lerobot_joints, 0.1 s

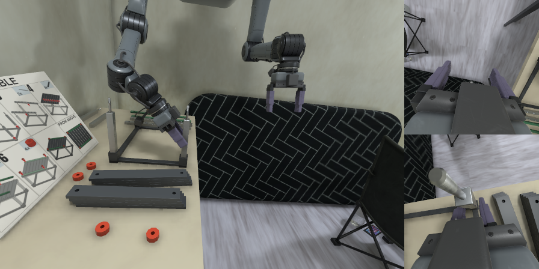R joints 18 4 -13 48 -61 -36 -29, 430 -37 104, -2 62 -78, 100 2 -1, 34. L joints -17 4 7 114 -12 -86 7, 373 312 237, 20 10 -97, 1 -99 -10, 94. Torso joints 693. Base. Camera 992 -23 381, -91 8 -40, 4 99 12
{"right_j1.pos": 17.7, "right_j2.pos": 4.1, "right_j3.pos": -12.8, "right_j4.pos": 47.9, "right_j5.pos": -61.2, "right_j6.pos": -35.5, "right_j7.pos": -29.4, "right_grip.pos": 37, "left_j1.pos": -17.0, "left_j2.pos": 3.7, "left_j3.pos": 7.2, "left_j4.pos": 114.4, "left_j5.pos": -11.8, "left_j6.pos": -85.8, "left_j7.pos": 6.8, "left_grip.pos": 100, "t1.pos": 692.7, "forward.pos": 0.0, "left.pos": 0.0, "turn_left.pos": 0.0}

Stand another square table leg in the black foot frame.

{"right_j1.pos": 17.2, "right_j2.pos": 5.1, "right_j3.pos": -12.3, "right_j4.pos": 49.7, "right_j5.pos": -62.6, "right_j6.pos": -36.2, "right_j7.pos": -28.0, "right_grip.pos": 37, "left_j1.pos": -17.0, "left_j2.pos": 3.7, "left_j3.pos": 7.2, "left_j4.pos": 114.4, "left_j5.pos": -11.8, "left_j6.pos": -85.8, "left_j7.pos": 6.8, "left_grip.pos": 100, "t1.pos": 692.7, "forward.pos": 0.1, "left.pos": 0.2, "turn_left.pos": 0.0}
